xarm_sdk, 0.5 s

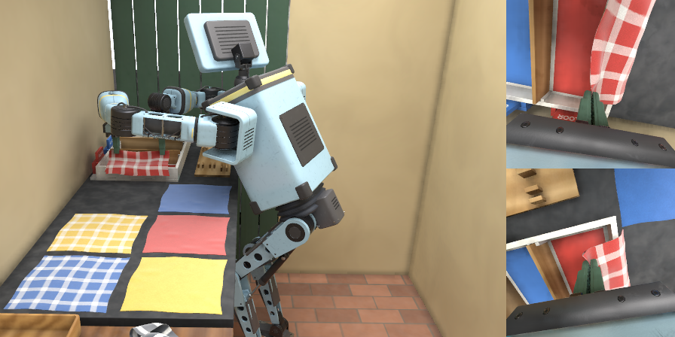R 448 95 908, -1 -1 -100, -45 89 -1, 2. L 612 183 911, 1 -1 -100, -44 90 -1, 2. Base. Camera -699 1609 1569, 40 -84 -36, -90 -44 3
right.set_servo_cartesian([448.1, 94.5, 908.0, -179.5, -0.9, -153.1])
right.set_gripper_position(18)
left.set_servo_cartesian([611.5, 183.1, 910.6, -179.2, 0.2, -153.6])
left.set_gripper_position(18)
base.move(0.0, 0.0, 0.0)

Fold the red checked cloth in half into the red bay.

right.set_servo_cartesian([459.4, 71.4, 882.1, -180.0, -0.9, -152.6])
right.set_gripper_position(20)
left.set_servo_cartesian([624.3, 158.3, 886.2, -179.1, 0.3, -153.6])
left.set_gripper_position(20)
base.move(0.0, 0.2, 0.0)
